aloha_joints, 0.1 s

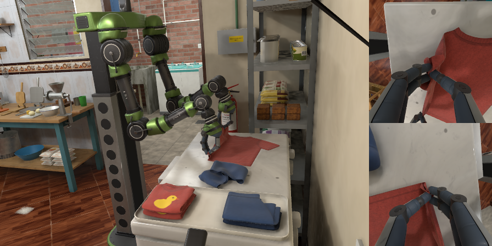R joints -7 3 114 -12 -92 -161, 475 -186 43, -22 3 -97, -94 26 22, 0, tips 0 -7 145, 12 4 147, -12 3 147. L joints -25 14 107 -13 -97 -159, 502 39 89, -22 3 -97, 98 1 -22, 0, tips 0 6 144, 12 -6 146, -12 -7 146. Torso joints 637. Base. Camera 808 -1410 598, -32 90 -30, 95 31 -9
[-0.444, 0.253, 1.871, -0.230, -1.694, -2.777, 0.00, 0.000, 0.006, 0.144, 0.012, -0.006, 0.146, -0.012, -0.007, 0.146, -0.125, 0.050, 1.991, -0.201, -1.605, -2.808, 0.00, 0.000, -0.007, 0.145, 0.012, 0.004, 0.147, -0.012, 0.003, 0.147, 0.637, 0.000, 0.000, 0.000]

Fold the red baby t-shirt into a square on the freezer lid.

[-0.435, 0.282, 1.837, -0.223, -1.700, -2.784, 0.00, 0.000, -0.019, 0.129, 0.012, 0.013, 0.136, -0.012, 0.012, 0.136, -0.122, 0.071, 1.967, -0.200, -1.622, -2.815, 0.00, 0.000, 0.019, 0.129, 0.012, -0.018, 0.134, -0.012, -0.019, 0.134, 0.637, 0.000, 0.000, 0.000]
